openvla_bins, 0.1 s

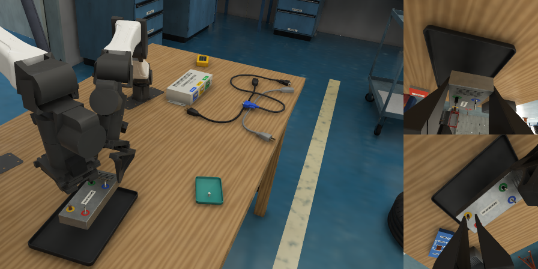R -279 100 745, 0 81 59, 69 -43 59, 15. L -223 96 865, -19 98 4, 97 20 -17, 64. Camera 635, 8 -84 -53

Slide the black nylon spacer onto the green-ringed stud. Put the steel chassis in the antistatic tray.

128 133 125 125 120 126 50 126 130 127 127 129 129 182
